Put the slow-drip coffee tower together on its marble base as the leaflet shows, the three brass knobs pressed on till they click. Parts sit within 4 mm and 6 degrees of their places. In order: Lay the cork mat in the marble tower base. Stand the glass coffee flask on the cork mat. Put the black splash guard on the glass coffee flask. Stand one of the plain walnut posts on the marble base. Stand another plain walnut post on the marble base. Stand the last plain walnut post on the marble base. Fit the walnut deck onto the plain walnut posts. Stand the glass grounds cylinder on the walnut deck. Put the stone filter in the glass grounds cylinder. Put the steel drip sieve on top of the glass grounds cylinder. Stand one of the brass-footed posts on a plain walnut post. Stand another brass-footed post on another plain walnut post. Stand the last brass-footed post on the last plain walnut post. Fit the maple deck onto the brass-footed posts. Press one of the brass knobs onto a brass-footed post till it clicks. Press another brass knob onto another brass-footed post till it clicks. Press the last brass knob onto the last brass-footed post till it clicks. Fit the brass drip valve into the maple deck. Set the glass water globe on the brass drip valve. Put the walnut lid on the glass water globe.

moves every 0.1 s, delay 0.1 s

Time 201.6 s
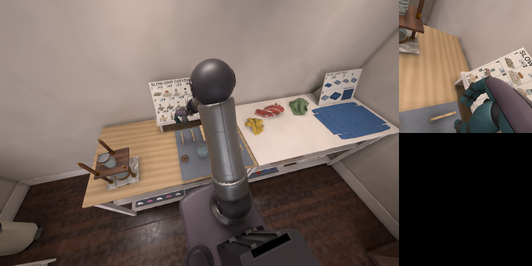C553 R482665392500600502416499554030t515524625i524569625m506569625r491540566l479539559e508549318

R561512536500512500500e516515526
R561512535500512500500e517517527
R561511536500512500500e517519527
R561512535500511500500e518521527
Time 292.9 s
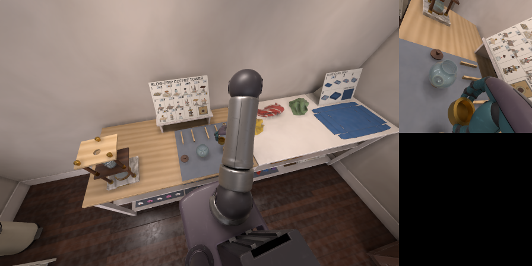C553 R535690373500600501406500535045t515517624i524576625m506577625r490543556l478541551e532562334

R443461484499493500500
R442463484499493500500
R440465483500493501500
R440467483500493501500
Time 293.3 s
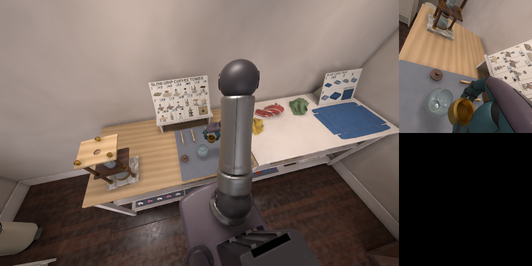C553 R515677368500600500404500528045t515517624i524576625m506577625r490543556l478541551e522551323

R440467483500493501500
R440468483500493500500
R439469483500493500500
R438470483500493500500
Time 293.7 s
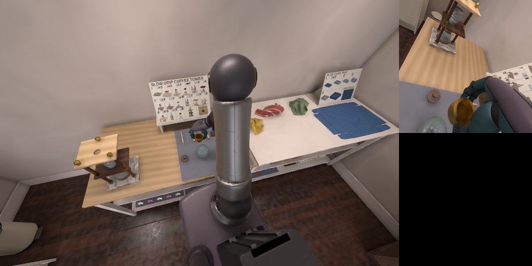C553 R492666363500600500402500519045t515517624i524576625m506577625r490543556l478541551e515544311

R438471483500493500500
R438471483500493501500
R438472482500493501500
R438472482500493501500
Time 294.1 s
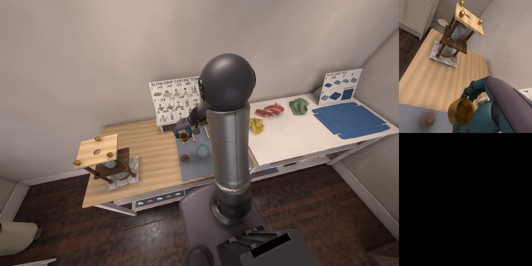C553 R471657358500600500401500511045t515517624i524576625m506577625r490543556l478541551e510540301

R438473482500492500500
R438474482500492500500
R437475483500492501500
R437476483500493501500
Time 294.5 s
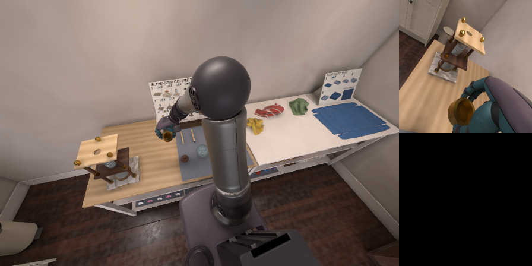C553 R449648353500600500400500502045t515517624i524576625m506577625r490543556l478541551e506539296

R437477483500493501500
R437477482500493500500
R436478482500493501500
R436479481500492501500e478508502
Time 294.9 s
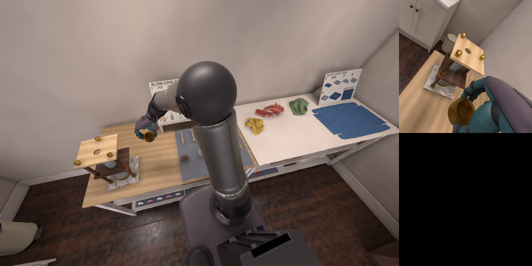C553 R427641349500600500400500493045t515517624i524576625m506577625r490543556l478541551e500540295

R436480482501492501500e476510504
R436482482501492500500e473513504
R436483482501493500500
R435485481500493501500
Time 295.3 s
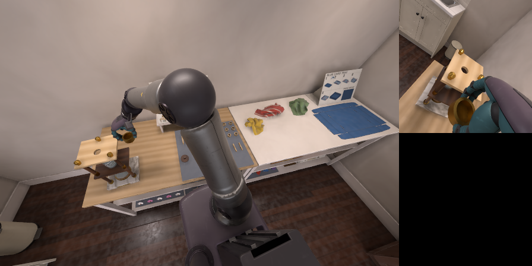C553 R405635344501600501401501484045t515517624i524576625m506577625r490543556l478541551e491544297

R435487481500493501500
R435491482500492501500
R435496482500492501500
R440503483500493501500
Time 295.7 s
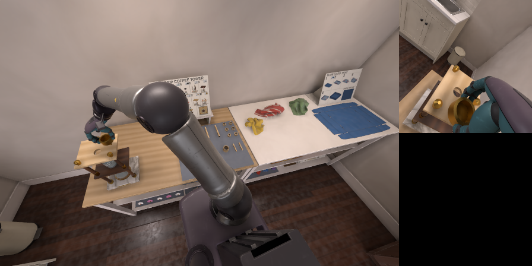C553 R382633339500600500403500475045t515517624i524576625m506577625r490543556l478541551e478552298

R449512485500494501500e462534509
R464518489500496500500e471529508
R480520493e481521507
R492516497500499501500
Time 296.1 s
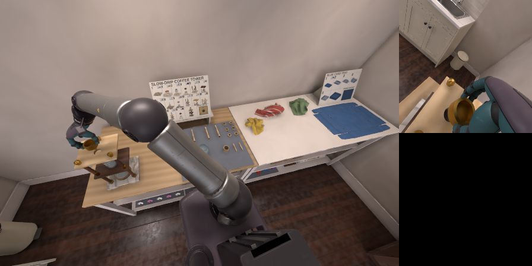C553 R371638336501600500404501471045t515517624i524576625m506577625r490543556l478541551e468562301

hold
hold
hold
hold
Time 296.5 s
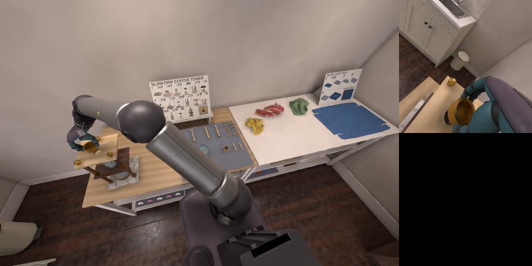C553 R370641336500600500404500471045t515517624i524576625m506577625r490543556l478541551e467563302

Ri498493499m501493498l500501500
hold
R503498499
hold
R503498499
